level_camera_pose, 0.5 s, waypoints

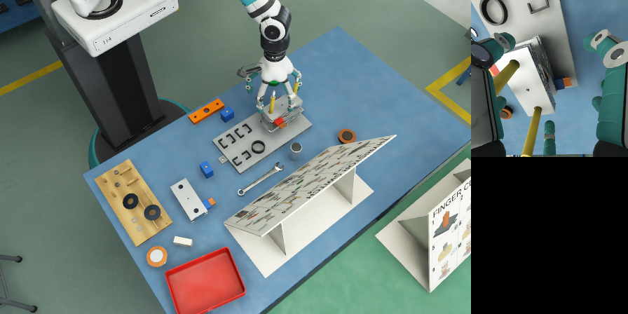R 116 902 729, 6 99 -9, 58 4 82, 135, tips 0 -75 147, 70 -23 147, 43 60 147, -46 64 147, -72 -23 147. Base. Camera 1025, 0 87 49, 100 0 0
R529725432506599491558504582135t500500500i500500500m500500500r500500500l500500500 B500500500

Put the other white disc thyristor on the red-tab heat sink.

R509708441499599487518513598103t500513500i480507500m488483500r512485500l518505500
